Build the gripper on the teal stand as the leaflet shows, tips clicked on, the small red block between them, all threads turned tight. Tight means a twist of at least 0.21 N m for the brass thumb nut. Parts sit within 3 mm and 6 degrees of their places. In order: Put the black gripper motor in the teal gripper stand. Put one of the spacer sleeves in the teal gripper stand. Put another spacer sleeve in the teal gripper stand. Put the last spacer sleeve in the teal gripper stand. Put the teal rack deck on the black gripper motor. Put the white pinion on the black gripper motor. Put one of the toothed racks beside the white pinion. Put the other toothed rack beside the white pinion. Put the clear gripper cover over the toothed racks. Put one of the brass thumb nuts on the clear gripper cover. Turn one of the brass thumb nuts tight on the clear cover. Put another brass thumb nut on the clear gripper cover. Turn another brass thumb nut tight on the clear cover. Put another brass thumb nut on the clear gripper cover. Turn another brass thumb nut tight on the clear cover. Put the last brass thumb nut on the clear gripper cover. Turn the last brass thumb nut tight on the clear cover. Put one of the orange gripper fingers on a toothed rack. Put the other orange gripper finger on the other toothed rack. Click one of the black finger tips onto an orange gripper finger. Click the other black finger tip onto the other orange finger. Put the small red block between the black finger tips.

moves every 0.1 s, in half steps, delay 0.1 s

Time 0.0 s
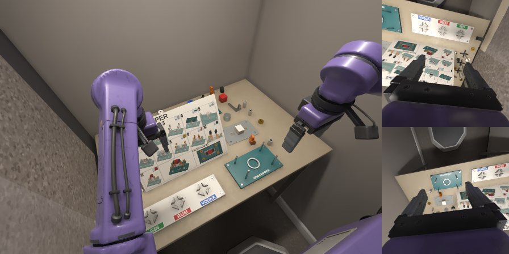C550 R568603320500600500410500456094e646577314 L462603312500600500410500456094e479581237

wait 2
R500502500e502496504 Le495496496
Re504492508 L500502500e491490493
Re506486512 Le486484489
Re509480515 Le484478488
Re509476517 Le481474485
Re511472519 Le478470486
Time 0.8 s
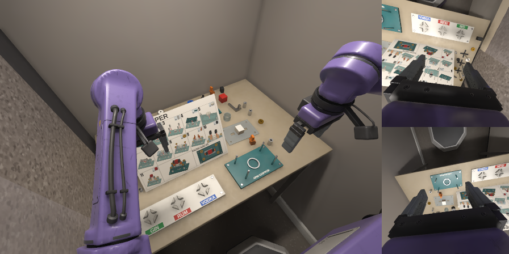C550 R568603320500600500410500456094e647575316 L462603312500600500410500456094e477578235

Re510470520 Le477468484
Re510468520 Le477466484
Re510466520 Le477466487
Re510466520 Le477466487
Re508466519 L500500500e479466488
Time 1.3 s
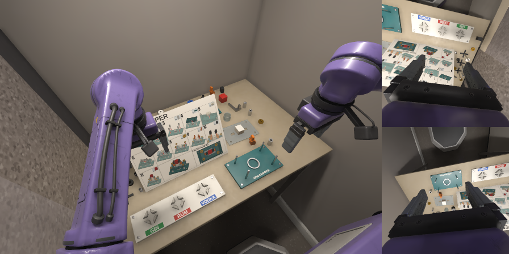C550 R568603320500600500410500456094e649569320 L462603312500600500410500456094e473571232

Re507468518 Le480468490
Re506470515 Le483472492
R500498500e504474511 L500498500e486476495
Re503480510 Le489480494
hold
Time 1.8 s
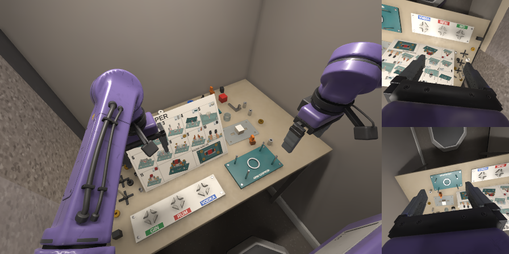C550 R568603320500600500410500456094e650562323 L462603312500600500410500456094e469565230

Re502490504 L500498500e495490496
hold
hold
hold
hold
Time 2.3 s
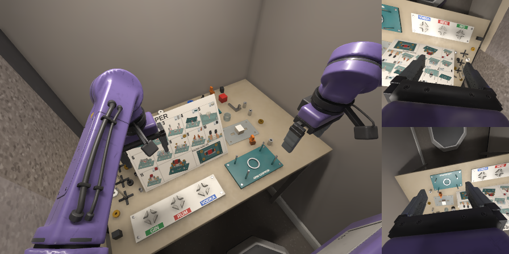C550 R568603320500600500410500456094e650560324 L462603312500600500410500456094e467563230

B503500502
B512500509
B527500521
L495504506 B542501531
L490508510 B552502539
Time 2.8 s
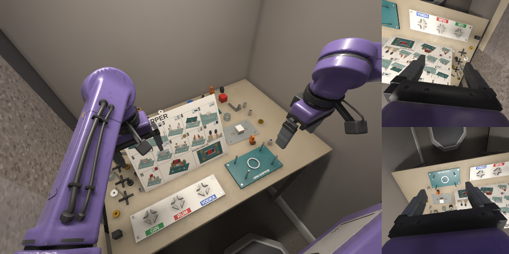C550 R562602325499600501412500452094e645560331 L457602313499600500412500452094e465563231

B555502541
B553502538
B545501533
B532501524
B516500512
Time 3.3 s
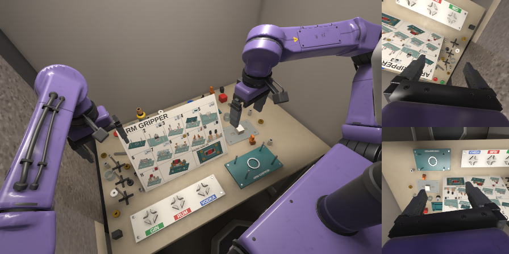C550 R533603346500600500420500441094e617560362 L431604319501600499420500441094e453563238

L507494496
hold
hold
hold
hold
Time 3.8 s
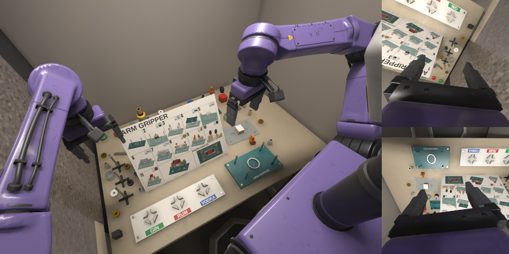C550 R533602346500600500420500440094e613560366 L430603318500600500420500440094e451563239

hold
hold
hold
R498508528500524500500
R490518562500548500500
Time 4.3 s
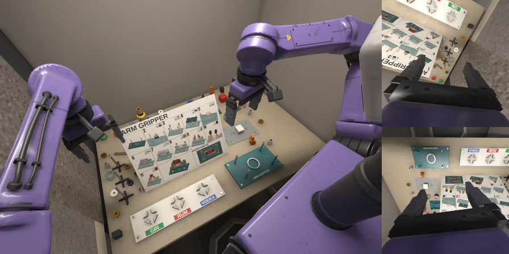C550 R532603346500600500420500440094e613560366 L430603319500600500420500440094e451563239

R484528600500576500500
R482532622500592500466
R483536632500602500500
R481536636500606500500
R483538638501606502500
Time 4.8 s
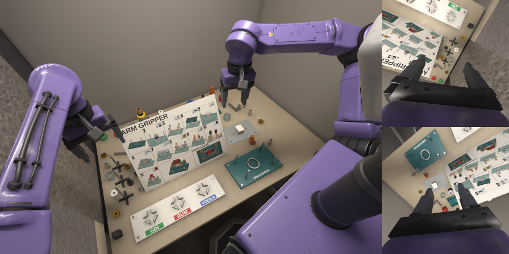C550 R529609369500600499400500495060e612563369 L430603319500600500420500440094e451563239

R481540636500606500500
R481554626491600505500
R479570612482590513500
R481594591479574518500
R484614573479558521500
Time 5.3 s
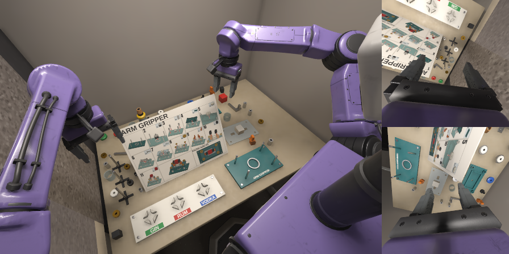C550 R524620395495600493422500563060e608570375 L429603319500600500420500440094e451563239

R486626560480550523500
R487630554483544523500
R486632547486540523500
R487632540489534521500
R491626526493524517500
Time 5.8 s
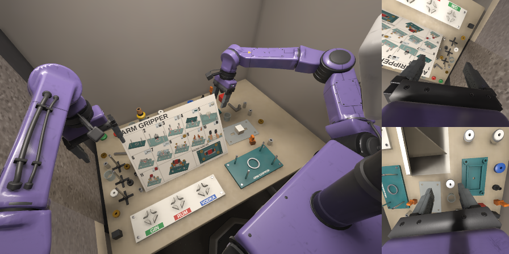C550 R521646407476596485449501586060e611587383 L430603319500600500420500440094e451563239

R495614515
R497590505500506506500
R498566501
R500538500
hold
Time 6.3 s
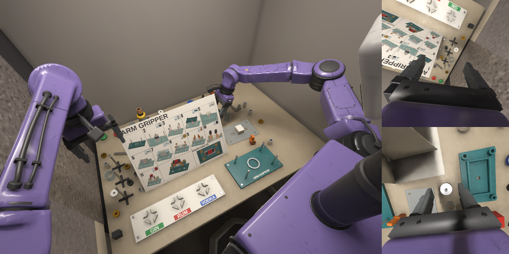C550 R520667410469594485456500590060e612598385 L430603319500600500420500440094e451563239

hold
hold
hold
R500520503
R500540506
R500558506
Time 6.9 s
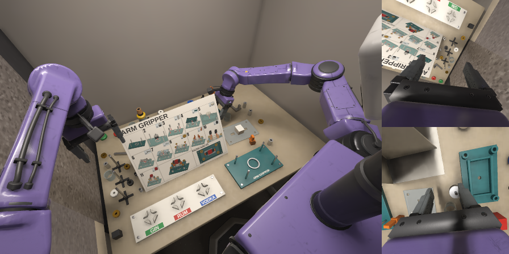C550 R521669411469594485456500590060e612599386 L430603319500600500420500440094e451563239

R500562506
R500556503
R500544500
R503542497499500498460
R502540499496500495460
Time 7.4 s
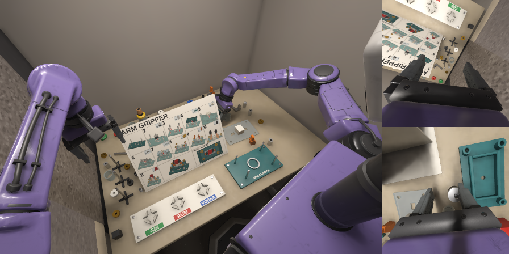C550 R520677411468594487456497590060e611602386 L430603318500600500420500440094e451563239

R503540497492500494460
R506540495492500494474
hold
R506542498
hold
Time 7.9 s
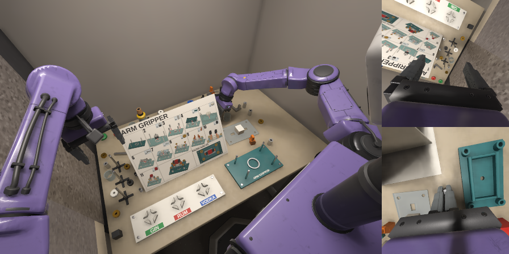C550 R520677412468594486456498590007e611603386 L430603318500600500420500440094e451563239

hold
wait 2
R503522497
R502504499499498496540
R502498499497498497540
R502498499497500497540
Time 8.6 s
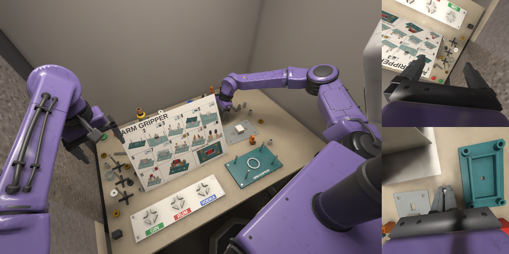C550 R520677412468594486456499590012e611602386 L430603318500600500420500440094e451563239

R499498498499500498516
R499498498
hold
R500496500
R500482500
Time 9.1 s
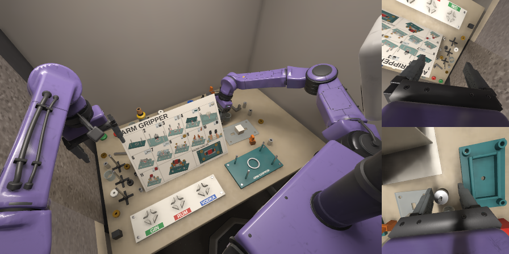C550 R520677412469594484456500590059e610602386 L430603319500600500420500440094e451563239

R500464500
R500458500
R502464499
R500478500
hold
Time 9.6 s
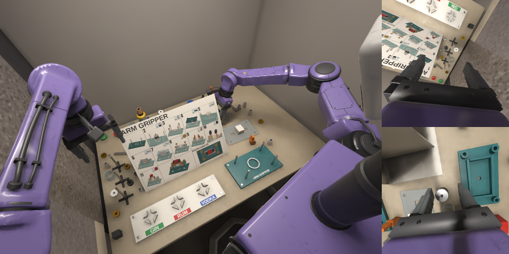C550 R520671412469594485456500590059e611600386 L430603319500600500420500440094e451563239

hold
hold
hold
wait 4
R513502494
R525504489
